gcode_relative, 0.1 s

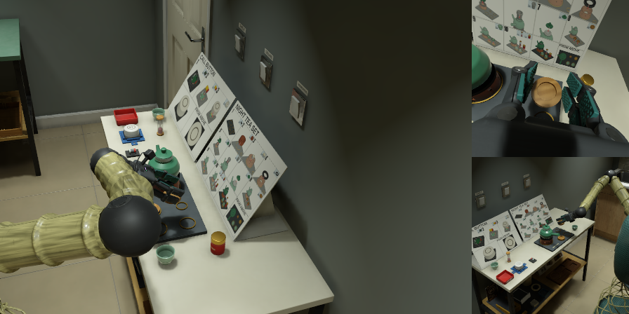R 698 -185 151, 79 -21 -57, -27 -96 -1, 56. Base. Camera 125 -1215 1099, 51 65 -57, 82 -57 7

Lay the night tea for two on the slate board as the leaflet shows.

G91 G1 X-14.8 Y-1.1 Z-16.5 A-0.2 B0.3 C1.2 S46.5
